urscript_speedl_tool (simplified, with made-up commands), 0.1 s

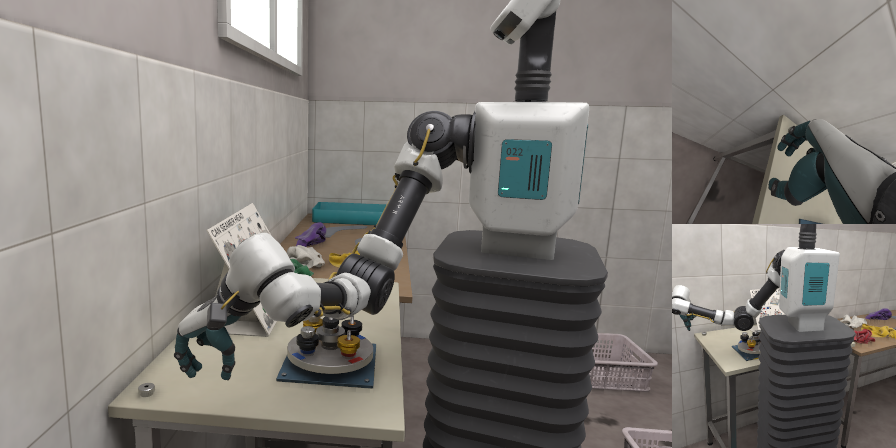R -195 396 755, 6 98 20, -96 0 29, 41, tips 15 19 124, 24 75 125, 6 75 125, -10 40 66, -22 39 59. Base. Camera 1379, 0 20 98, 100 -2 0

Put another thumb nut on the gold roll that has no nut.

speedl(in_tool([-0.016, 0.014, -0.028, 0.00, 0.00, 0.00]), a=5)
rq_move(145)
set_thumb([0.000, 0.000, 0.000])
set_index([0.000, 0.000, 0.000])
set_middle([0.000, 0.000, 0.000])
set_ring([0.000, 0.000, 0.000])
set_little([0.000, 0.000, 0.000])
set_base([0.000, 0.000, 0.00])
